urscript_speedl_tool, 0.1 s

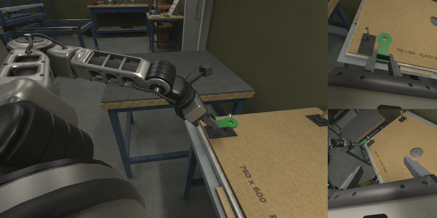R 362 95 -119, 0 58 81, 96 22 -16, 110. L 140 299 328, 70 70 10, 14 0 -99, 29. Base. Head 50 38. Camera 1232, 0 62 79, 100 0 0

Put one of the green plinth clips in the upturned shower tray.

speedl(in_tool([0.000, 0.000, 0.000, 0.00, 0.00, 0.00]), a=5) # right
rq_move(0) # right
speedl(in_tool([0.046, -0.103, 0.046, 0.00, 0.00, 0.00]), a=5) # left
rq_move(255) # left
set_base([0.000, 0.000, 0.00])
set_head([0.00, 0.00])
